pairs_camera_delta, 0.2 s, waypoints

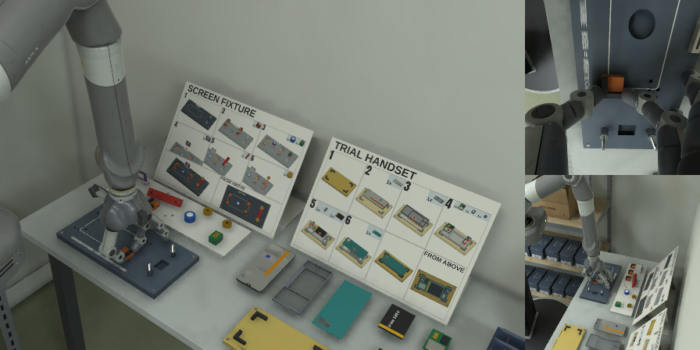R -321 180 1305, -9 80 60, 56 -46 69, 23, tips 0 -24 175, 30 95 176, 0 22 178, -30 94 177. Base. Camera 964, 8 -81 -58

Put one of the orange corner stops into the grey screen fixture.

position x=+0 y=+1 z=+1 rotation rx=+0.1 ry=+0.0 rz=+0.0 grip=-15 thumb thumb_x=+0 thumb_y=+10 thumb_z=-3 index index_x=+0 index_y=+0 index_z=+0 middle middle_x=+0 middle_y=-16 middle_z=-6 ring ring_x=+0 ring_y=+0 ring_z=+0 | base forward=+0 left=+0 turn_left=+0.0
